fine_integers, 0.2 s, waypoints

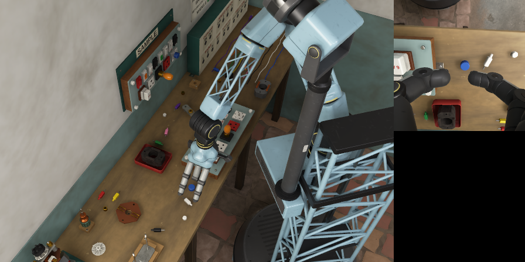R 136 447 925, 1 0 -100, -74 67 -1, 25, tips 0 -25 158, 30 125 157, 0 23 160, -30 125 156. Camera -799 734 2347, 61 -17 -77, -26 -97 1
13562,44722,92549,-12655,28707,-74,2492,0,-2537,15776,3034,12460,15681,0,2285,16000,-3034,12507,15648

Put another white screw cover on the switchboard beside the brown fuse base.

10103,48052,90046,-16327,26865,18,2477,0,-2523,15781,3034,12480,15662,0,2262,16012,-3034,12497,15658
